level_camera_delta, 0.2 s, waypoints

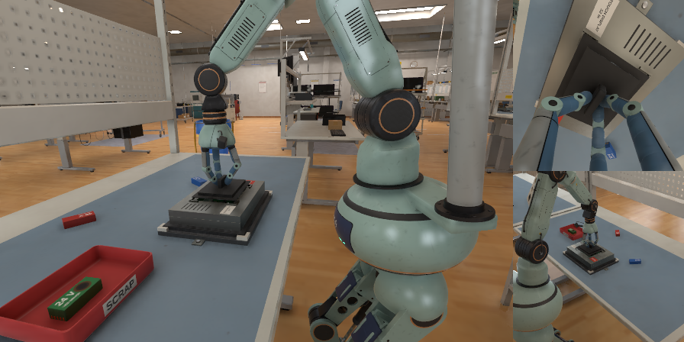R -101 212 676, 3 100 1, -97 2 23, 10, tips 0 -19 146, 6 5 147, -10 5 145. Base. Camera 1169, 0 27 96, 100 2 0

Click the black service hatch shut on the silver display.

R499499500499500501490t500504498i498495498m500498499 B500500500
